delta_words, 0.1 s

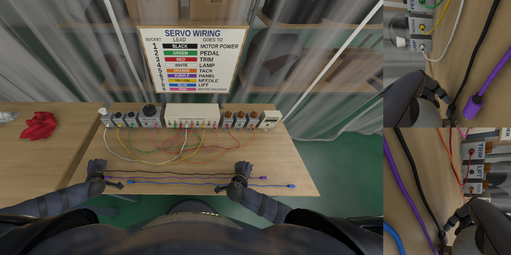R 293 687 203, 71 71 7, -4 -5 100, 11, tips 13 29 124, 15 65 126, 6 44 74, -10 40 66, -22 39 59. L -507 687 212, -71 70 4, -1 5 -100, 11, tips 13 -28 124, 15 -65 125, 6 -43 74, -10 -40 66, -21 -39 59. Base. Head 0 54. Camera 699, 0 81 58, 100 0 0

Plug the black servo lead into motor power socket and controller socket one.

R right 1 down 2 tipaway 0 open 1t503499501i501500500m500500500r500500500l500500500 L down 1 tipaway 0t502500500i500500500m500500500r500500500l500500499 B500500500
